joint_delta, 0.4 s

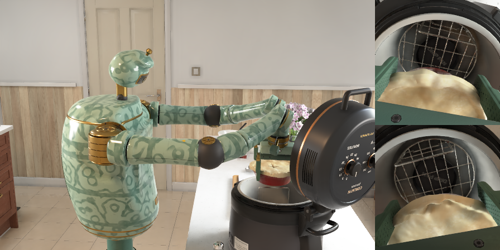R joints 90 12 -71 59 127 -126 1, 563 -82 297, -1 10 -99, -100 2 1, 102. L joints 89 7 -67 56 123 -127 2, 565 51 299, 1 -11 -99, 100 0 1, 102. Torso joints 469. Base. Camera 386 -1435 792, -9 97 -23, 100 9 0

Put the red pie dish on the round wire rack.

R432486515474394580421498 L442460510429393587400498 B500500500
